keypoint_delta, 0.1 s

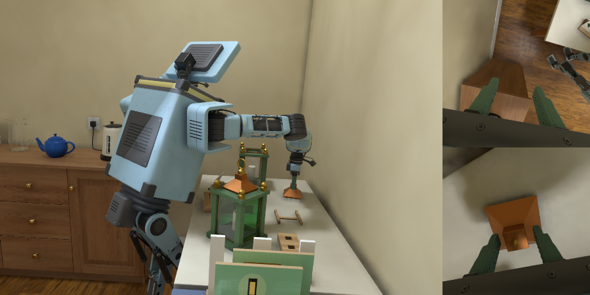R 401 564 1572, 0 100 0, -24 0 -97, 52. L -167 231 1981, 0 100 0, 0 0 -100, 55. Base. Camera 622, 1 24 97, 100 -5 0

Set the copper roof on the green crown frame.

R500500500491500461509500539 L500500500 B500500500
